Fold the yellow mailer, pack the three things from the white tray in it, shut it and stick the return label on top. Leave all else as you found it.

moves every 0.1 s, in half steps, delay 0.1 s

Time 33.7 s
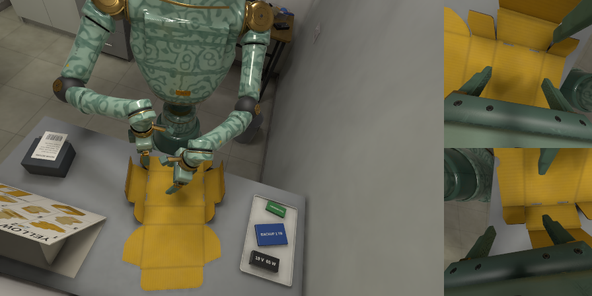C554 R467702373500600501524501403090e405665404 L489706350459591499494499600096e554664409

R500564500 L476576499
R500544498 L484556498
R500522498 L488542500
R500506498 L490534500
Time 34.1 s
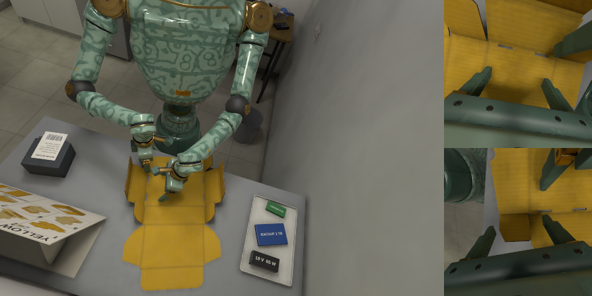C554 R467717374500600501524501403090e408673412 L484722350459591498495499600096e546665411

R500500490 L492524502
R499500478
R499498478
R500494486500500498500
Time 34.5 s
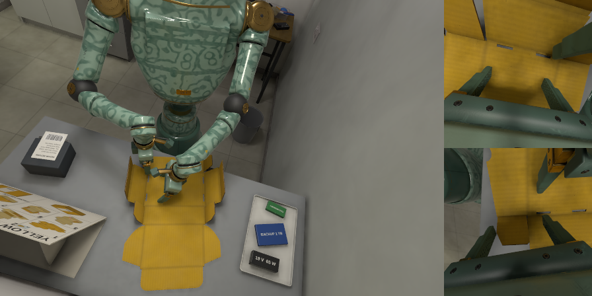C554 R468718373500600500524500403090e409672412 L483724350459591498494500600096e545665410

R500486482
R499478474500500496500 L492524502
R499476468500502494500
R499476462500506492500
